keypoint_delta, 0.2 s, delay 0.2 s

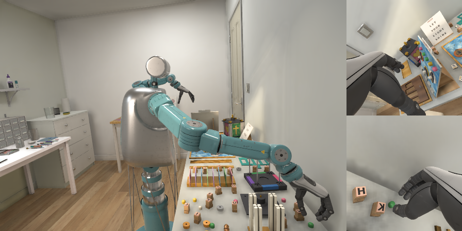R 412 458 595, -2 100 1, 89 2 -45, 23, tips 15 28 125, 21 66 126, 4 66 125. L 89 173 1645, 0 100 0, -100 0 -4, 96, tips 15 12 123, 21 -106 124, 4 -106 125. Base. Camera 507, -1 17 99, 100 8 0

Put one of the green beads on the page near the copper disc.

R499530502501501499501500499t500500500i500500500m500500500 L500500500
